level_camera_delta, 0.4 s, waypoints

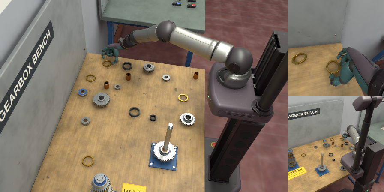R -142 1212 1302, -32 85 -42, -79 1 62, 41, tips 15 8 117, 15 85 118, 6 44 74, -10 40 66, -22 39 60. Base. Camera 1236, 5 76 65, 100 -6 0

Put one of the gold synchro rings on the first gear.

R494514492501500500499t499500500m500500500r500500501l501500501 B500500500
